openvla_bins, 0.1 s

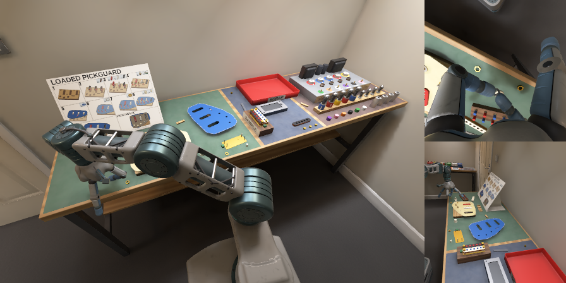R -385 151 692, 1 62 79, -100 6 -3, 7, tips 0 -13 128, 115 0 145, 0 14 128, -118 0 143. Base. Head -13 47. Camera 647, 0 -69 -73

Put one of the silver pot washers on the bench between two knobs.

128 137 137 129 138 139 0 128 128 128 128 128 128 128 128 128 128 128 128 128 128 128 128 128
